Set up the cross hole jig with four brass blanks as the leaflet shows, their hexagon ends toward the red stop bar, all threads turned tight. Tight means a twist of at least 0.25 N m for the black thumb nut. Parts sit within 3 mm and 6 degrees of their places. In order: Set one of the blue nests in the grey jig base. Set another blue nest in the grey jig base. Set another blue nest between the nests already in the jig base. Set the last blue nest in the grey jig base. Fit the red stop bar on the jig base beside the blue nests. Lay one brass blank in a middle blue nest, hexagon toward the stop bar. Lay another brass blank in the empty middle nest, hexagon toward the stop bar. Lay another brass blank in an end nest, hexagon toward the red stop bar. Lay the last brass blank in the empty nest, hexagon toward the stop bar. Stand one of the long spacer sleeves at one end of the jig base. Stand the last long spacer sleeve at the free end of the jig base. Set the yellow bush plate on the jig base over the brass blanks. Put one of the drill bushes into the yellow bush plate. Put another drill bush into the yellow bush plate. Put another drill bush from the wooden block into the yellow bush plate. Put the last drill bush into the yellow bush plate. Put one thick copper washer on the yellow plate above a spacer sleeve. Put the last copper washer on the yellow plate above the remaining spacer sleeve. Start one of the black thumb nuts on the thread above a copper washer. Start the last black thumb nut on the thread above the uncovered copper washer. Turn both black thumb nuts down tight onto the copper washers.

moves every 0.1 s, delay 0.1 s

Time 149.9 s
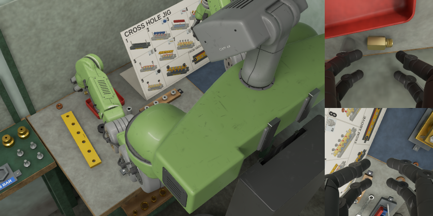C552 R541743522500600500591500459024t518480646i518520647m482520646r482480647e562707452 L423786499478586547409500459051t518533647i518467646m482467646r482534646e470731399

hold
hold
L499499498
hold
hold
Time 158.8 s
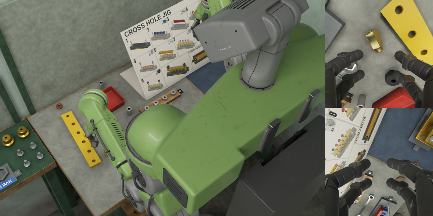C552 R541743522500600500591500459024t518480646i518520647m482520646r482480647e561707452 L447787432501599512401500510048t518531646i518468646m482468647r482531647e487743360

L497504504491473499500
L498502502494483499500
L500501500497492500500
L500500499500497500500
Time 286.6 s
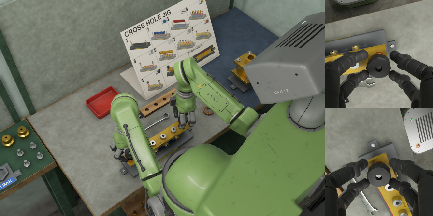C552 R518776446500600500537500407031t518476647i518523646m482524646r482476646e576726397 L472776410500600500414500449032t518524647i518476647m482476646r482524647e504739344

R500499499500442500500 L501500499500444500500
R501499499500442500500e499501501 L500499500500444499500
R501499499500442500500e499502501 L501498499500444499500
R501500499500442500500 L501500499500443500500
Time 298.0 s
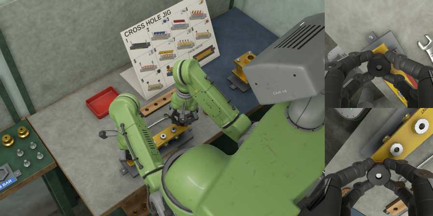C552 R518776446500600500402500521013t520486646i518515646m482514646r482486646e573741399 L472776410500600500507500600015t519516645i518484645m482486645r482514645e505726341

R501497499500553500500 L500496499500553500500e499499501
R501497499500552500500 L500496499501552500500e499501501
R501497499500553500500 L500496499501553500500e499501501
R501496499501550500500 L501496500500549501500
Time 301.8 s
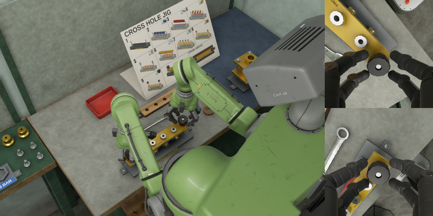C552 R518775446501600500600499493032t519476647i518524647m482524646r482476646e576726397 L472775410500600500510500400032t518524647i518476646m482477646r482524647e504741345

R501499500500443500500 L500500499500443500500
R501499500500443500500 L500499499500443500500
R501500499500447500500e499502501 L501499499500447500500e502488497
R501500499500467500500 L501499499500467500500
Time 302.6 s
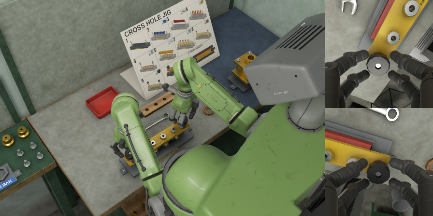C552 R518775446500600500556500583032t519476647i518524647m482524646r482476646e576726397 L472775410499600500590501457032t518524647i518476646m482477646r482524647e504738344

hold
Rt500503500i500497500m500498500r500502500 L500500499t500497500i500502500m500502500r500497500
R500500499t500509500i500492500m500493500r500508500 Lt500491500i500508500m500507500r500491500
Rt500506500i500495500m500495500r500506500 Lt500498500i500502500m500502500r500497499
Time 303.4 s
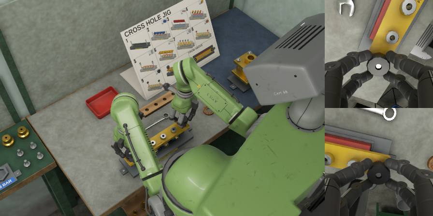C552 R518776446501600500567500574016t519484645i518516646m482516645r482483645e576727397 L472776410500600500584500446018t518517646i518483646m482484645r482514645e504737344

R501498499501553500500t499514494i500478490m500479491r500522490 L502499499500553500500t500489496i500517493m500515494r500486494
R501498499501553500500 L502499499501553500500t500488495i500520492m500518493r500483493
R501498499500553500500 L502499499500553500500t500486494i500522490m500520491r500481491
R501498500500553500500 L502499499500553500500t499486494i500523489m500521490r500480491
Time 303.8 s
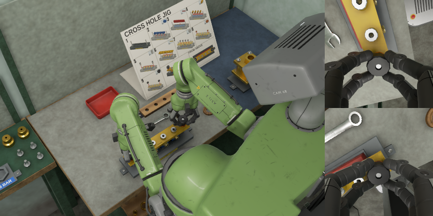C552 R518776446501600500600499507013t519486645i518515645m482515645r482484645e575731397 L471776410500600500522501402016t519516645i518483645m482485645r482513645e505734343

R501498500501553500500 L502499499500553500500
R501498499501553500500 L502499499500553500500
R501498500500553500500 L502499498500553500500
R501498500500553500500 L502499498500553500500
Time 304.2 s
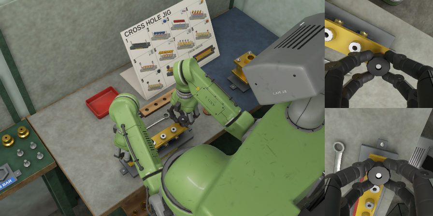C552 R518776446500600500575500434013t519486645i518515645m482515645r482484645e575735398 L471776410500600501446500416016t519515645i518484645m482486645r482513644e505731342

R501498500501553500500 L502499498500553500500
R501498500501553500500 L502499498500553500500
R501498500500553500500 L502499498500553500500
R501498500500553500500 L502499498500553500500e499498501
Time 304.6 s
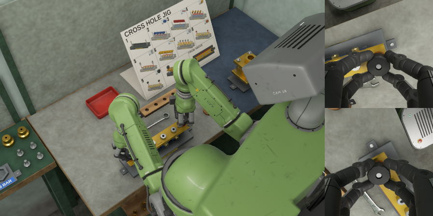C552 R518776446500600500496500400013t519486645i518515645m482515645r482485645e573740399 L471776410500600501401500488016t519516645i518484645m482486645r482513645e505726341

R501498500500553500500 L502499497500552500500
R501498500500553500500 L501499497500553500500e499501502
R501499500500553500500 L501499498499553500500
R501498500500553499500 L501499498500553500500e499500502
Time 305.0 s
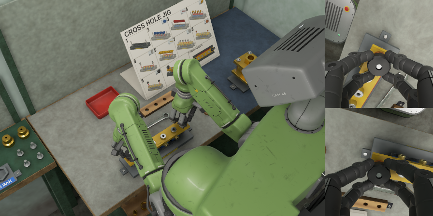C552 R518776446499600499433499426013t519486645i518515645m482515645r482485645e573741399 L472776410501600500416500554016t519516645i518484645m482486645r482513645e505726341

R501498500500553499500e498496502 L501499498500553500500e500502501
R501499500501553500500 L500499498500553500500
R501498500501553500500 L500499498500553500500e500500501
R501498500500553500500e499498501 L500499498500553500500e500503501
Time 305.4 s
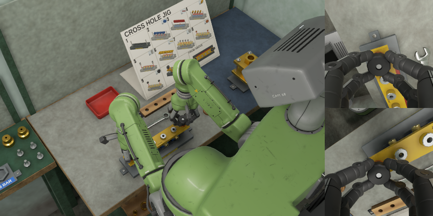C552 R518776446500600500400500505013t519486645i518515645m482515645r482485645e573742399 L472776410501600500489500599016t519516645i518484645m482486645r482513645e505726342

R501499500500553500500 L500499498500553500500
R501499500500553500500 L500499498500553501500
R501498500500552500500 L500499499500553501500
R501498500500553500500e503486498 L501499499500553500500t499485493i501522490m501519491e499505502
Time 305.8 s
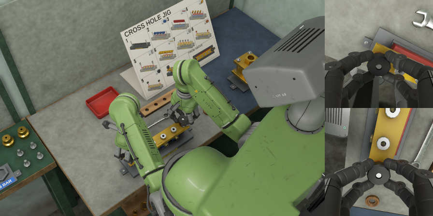C552 R518776446500600500433500574013t519486645i518515645m482515645r482485645e573741400 L472776410500600500563501578016t519516645i518484645m482486645r482513645e506724341

R501499500500550500500e503485497 L501498499500549500500e499510502
R501499499500531500500 L501499499500531500500
R501498499500511500500
hold
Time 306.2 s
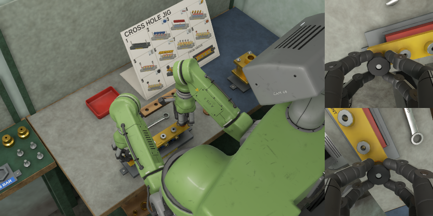C552 R518776446500600500482500598013t519486645i518515645m482515645r482485645e574738399 L472776410500600500594501533016t519516645i518484645m482486645r482513645e505727341

Rt499508497i500485494m500487495r500514494
hold
Rr500515494
R501498499 L501498499
R501497499
L502498499
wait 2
Rt500504498i500492497m500493497r500508497 L501497499t500492497i501512496m501510496r501490496
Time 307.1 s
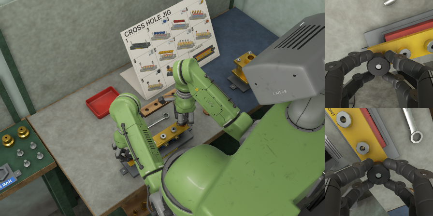C552 R518776446500600500484500599014t519485646i518515646m482515645r482484645e574738399 L472776410500600499595500532016t519516645i518484645m482486645r482513645e506727341

R502497499t501500500i500499500m500499500r500501500 Lt500501500i500501500m500501500r500499500
Rt500499500i500501500m500501500r500499500 Li500499500m500499500r500501500
R501497499501497500500t499499500i500501500m500501500r500499500 L502497499500497500500t500501500m500499500r500501500
R501498499501477500500t499498500i500502500m500502500r500498500 L502498499500477500500t500501499i500499499m500499499r500501499
R501499499500454500500t500498499i500502499m500502499r500498499 L501498499500455500500t500502499i500498499m500499499r500502499
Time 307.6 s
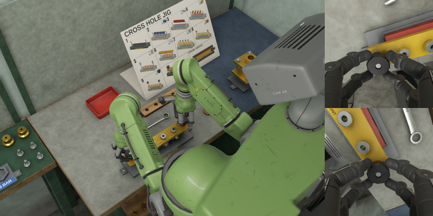C552 R518775446500600500478500598019t519483646i518517646m482517646r482481646e574737399 L472775410500600499593500537021t519518646i518481646m482483646r482515645e505726341

R502499499499443500500t500494500i500506500m500506500r500495500 L500499499500444501500t500504500i500498499m500498499r500504500
R501499499500442500500t500493500i500506500m500507500 L501499499500443501500i500498499
R501500499500442500500t499495501m500505501r500497501 L501500499500443500500t500501500i500499500m500498500r500503500
R500500499500442500500t499499501 L500500499500443500500t500501501i500499501m500497501r500504501
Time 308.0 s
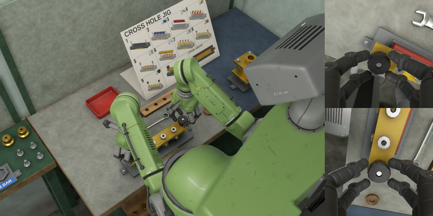C552 R518775446500600500413500550031t519476646i518523646m482523646r482477646e575734398 L472775410500600500537500593027t519521645i518479645m482481645r482519645e505730342

R501500500500442500500 L500500499500443500500i500499501m500497501
R501499500500442500500 L501500499500442500500t499501501i500499501r500503501
R501499499500442500500e500496500 L500499499500443500500t499501501i500499501m500498501r500502501e499503502
R500499499500442500500e499501501 L500499499500443500500m500498501e499499501
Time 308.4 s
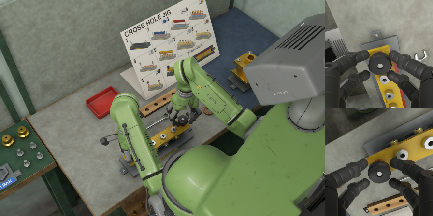C552 R518775446500600500410500456032t518476647i518524646m482524646r482476647e575730397 L472775410500600500445500584030t518523647i518477646m482478646r482522646e504735343

R500500499500442500500 L501499500500443500500t500501500i500499500r500501500
R501500499500441500500e499498500 L501500499500443500500r500501500e499501501
R501499499500442500500e500501500 L501499500500443500500e500497500
R501499499500442500500 L501500499500443500500
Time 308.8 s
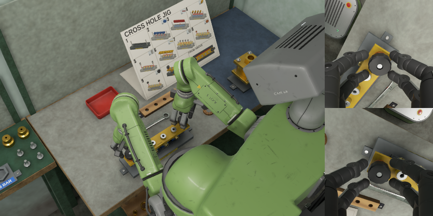C552 R518775446500600500465500406032t518476647i518524646m482524646r482476647e575730397 L472775410500600500403500525031t518524647i518476646m482477647r482523646e504735343

R500499499500442500500 L500499499500443500500
R500499499500442500500 L500499499500442500500
R501500499500442500500 L501500499500442500500
R501499499500442500500e501496499 L501499499500443500500
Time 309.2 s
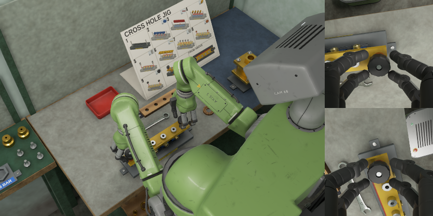C552 R518775446500600499548499413032t518476647i518524646m482524646r482476647e575727397 L472775410500600500418500443032t518524647i518476646m482477647r482524646e504738344

R501499499500442501500 L501499499500443500500
R501499499500442501500e500502500 L500500499500443500500
R501499500500442500500 L500499500500443500500
R500500500500442500500e499501501 L501499499500443500500
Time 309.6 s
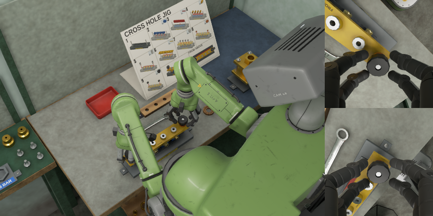C552 R518775446500600500600500491032t518476647i518524646m482524646r482476647e576726397 L472775410500600500500500400032t518524647i518476646m482477647r482524646e504741345

R500499499500442500500e499502500 L501499499500443500500
R501499499500441500500e500502500 L501500499500443500500
R501499499500441501500 L501499499501443500500
R501499499500446501500e501497500 L501499499501447500500
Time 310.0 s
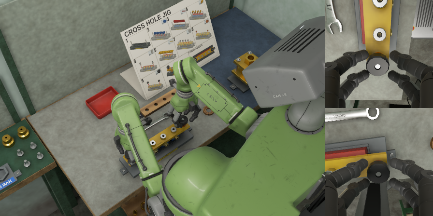C552 R518775446500600500571500570032t518476647i518524646m482524646r482476647e576726397 L472775410500600500575500434032t518524647i518476646m482477647r482524646e504741345

R501499499500466500500 L500499499500467500500
L500499500500488500500
hold
L501500499
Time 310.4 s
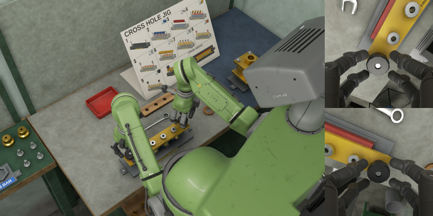C552 R518775446500600500547500588032t518476647i518524646m482524646r482476647e576725397 L472775410500600500591500459032t518524647i518476646m482477647r482524646e504741345

hold
hold
hold
R500500499
R500501499
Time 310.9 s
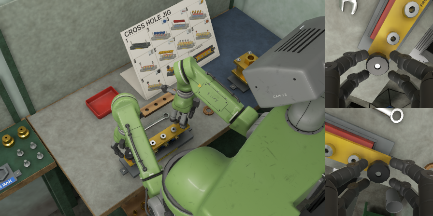C552 R518775446500600500547500588032t518476647i518524646m482524646r482476647e576725397 L472775409500600500591500459032t518524647i518476646m482477647r482524646e504741345

hold
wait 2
R501500499t500506500i500495500m500495500r500506500 Lt500495500i500505500m500505500r500495500
Rt500511500i500490500m500490500r500511500 L500500499t500489500i500511500m500510500r500489500
Rt500503499i500496499m500496499r500505499 Lt500496499i500506499m500507499r500494499
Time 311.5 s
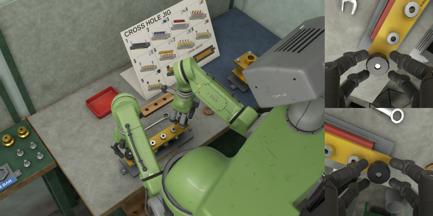C552 R518776446500600500547500588027t518480647i518522646m482522646r482479647e576725397 L472775409500600500591500459027t518521647i518478647m482479647r482521646e504741345

R501500500500503500500t500508496i500489496m500489496r500511495e499501501 L501500499500503500500t500492497i500514495m500514495r500487495e500495499
R501500500500521500500t500513493i500482492m500482492r500518491e499508501 L501500499500522500500t500487493i500521490m500520490r500482491
R501499500501541500500t500512495i500485494m500485494r500516493 L502500499500541500500t500489495i500518492m500515493r500487494
R501498500501552500500t500512495i500484494m500485494r500517493 L502499499500551500500t500489495i500519492m500515493r500487494
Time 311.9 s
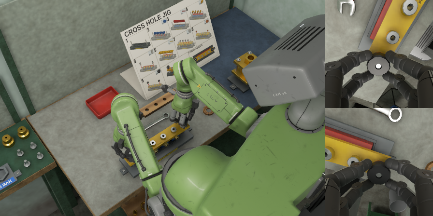C552 R518776446500600499558500582017t518483645i518516645m482516645r482484645e576727397 L472776410500600500585500447018t519516645i518483646m482485645r482514644e504739344

R501498500500553500500t500513495i500483493m500483493r500519492 L502498499500553500500t500488495i500521491m500517493r500485494
R501498500500553500500t500515494i500480492m500480492r500521491 L502499499500554500500t499487494i500522490m500519491r500484493
R501498500501553500500m500480491 L503499499500554500500
R501498500501553500500t499515494i500479491m500479491r500522490 L503498499500553500500
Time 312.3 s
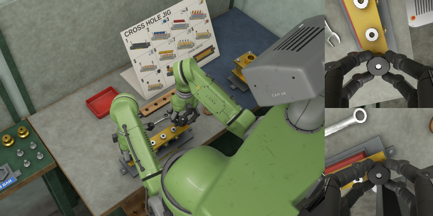C552 R518776446501600499598500518014t519486645i518515645m482515645r482485645e575731398 L471776410500600500525500403017t519516645i518483645m482486645r482513644e504736343

R501498500500553500500 L503498499500553500500
R501498500500553500500 L503498499500553500500
R501498499501553500500 L503498498500553500500
R501498499501553500500 L503498498500553500500
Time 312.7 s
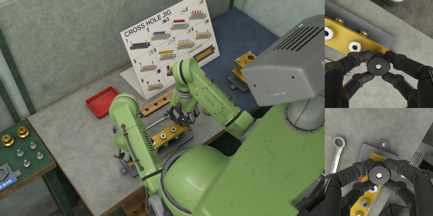C552 R518776446501600499582499443013t519487645i518516645m482515645r482486645e574735398 L471776410500600500449500414017t519516645i518483645m482486645r482513644e505733342

R502498499500553501500 L503498498500554500500
R501498499500553501500 L503498498500554500500
R501498499500553500500 L503498497500553500500
R501498499500553500500i501478490m501478490 L502498497500553500500
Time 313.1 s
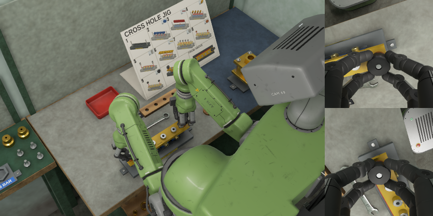C552 R518776446500600500508500400013t519487645i518516645m482515645r482486645e573740399 L472776410500600500401500485017t519516645i518484645m482486645r482513644e505728342

R501498499500553500500t499511495i501482492m501482492r501518492 L502498497500554500500e499497501
R501498499500553500500t499513495i501479491m501479491r501520492 L502498497500554500500t500486494m500517492
R501498499500554500500t499514494i501478490m501478490r501521490 L501498497500553500500e499500502
R501498499500553500500t499515494i501477490m501477490r501522490 L501498497500553500500
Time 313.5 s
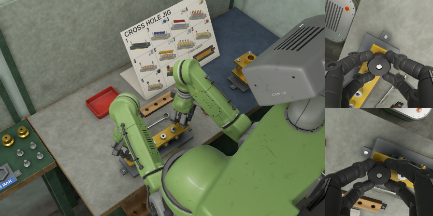C552 R518776446500600500435500424013t519486645i518516645m482515645r482486645e573742399 L472776410500600500420500560016t519516645i518484645m482487645r482514644e505727341

R501498499500553500500i501477490m501477490r501522490 L501498498500553500500e499499501
R501498499500554500500 L500498498500554500500e499501502
R501499499500554500500 L500498498500554500500m501514493
R500499499500554500500 L500498498500554500500e499499501
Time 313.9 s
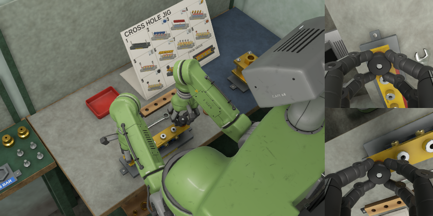C552 R518776446500600500400500492013t519486646i518515645m482515645r482487645e573742399 L472776410500600500486500599015t521514645i518484645m482489644r482514644e505727341

R500498499500552500500 L500498499500552500500
R501499499500487500500t499517492i501479490m501477489r501521490e500499501 L501499500500487500500t496489495i501522490m501510495r501484493e499498501
Rt500517492r500522489 Li500521490m500513492r500483492
L500499499i500520491m500515492r500487493
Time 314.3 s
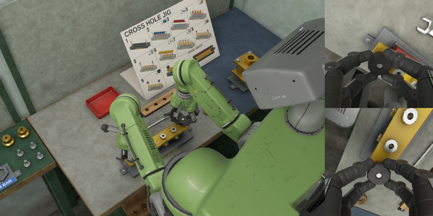C552 R518776446500600500402500521012t520487646i518514645m482515645r482486645e573741399 L472776409500600499517501599015t522515645i518484645m482490644r482510643e505727341

Rt498513493i500475488m500479490r500524488 Lm500513494r500491495
Rt497513494i500476489
L499499499500504500500
L499499499500521500500e499503502
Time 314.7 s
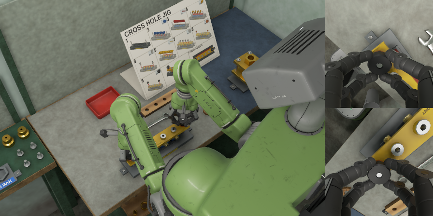C552 R518776446500600500400500510012t521488645i518516646m482514645r482486645e573741400 L472776410500600499506501600017t521516645i518484645m482492643r482509643e506726341

Re499499500 L499499499500538500500t498486494m500511494r500490494e499505502
L499498500500546500500m500509495r500489494
L499498500500544500500i499523490m499506496
R500499499500500500500 L500499499500496500500t495490495m500508494r500487493
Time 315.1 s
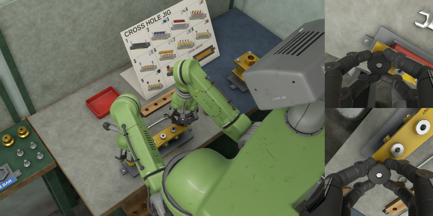C552 R518776446500600500400500510012t521488645i518516646m482514645r482486645e573741400 L472776409500600499556501583015t524512644i518481645m482497642r482509643e506727341

hold
Ri501475488m501479490r501524488
Li500521491m500509495r500489495
Ri501476488m501479490r501524488
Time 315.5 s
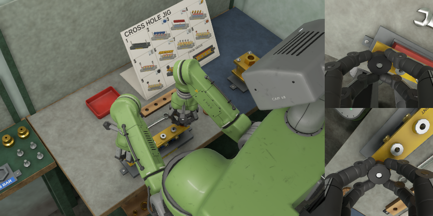C552 R518776446500600500401500511012t521488646i518516645m482514645r482486645e573741400 L472776409500600499546501589017t522515645i518483645m482495641r482508642e506728341

L501499500500501500500
R501499499500506500500 L501499500500508500500
R501499499500516500500 L500499499500517500500e499502502
R501499499500521500500i501477489m501479490r501523488 L500499499500522500500e499504503
R501498499500522500500t498513493i500480491m500480491r500520490 L501498500500523500500i500523490r500487493
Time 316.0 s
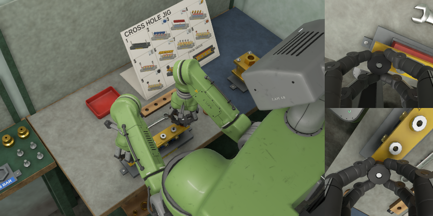C552 R518776446500600500403500526011t520487646i518514645m482515645r482487645e573742400 L472776409500600500559500581016t523514644i518482645m482497641r482509643e506729341

R501498499500522500500t498515493i500478490m500477490r500522490 L501498500500524500500e499498503
R500497499500522500500 L500497500500525500500
R501497499501517500500 L500497500500518500500
Rr500522489
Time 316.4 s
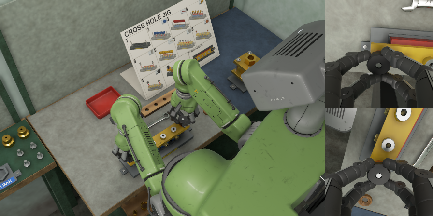C552 R518776446500600500414500552011t519486646i518513645m482515645r482488645e573741399 L472777409500600500580501560013t526509643i518480645m482501640r482511643e506728341

Rt499517492i500477489m500476489r500523489 L501496500500505500500
hold
hold
hold
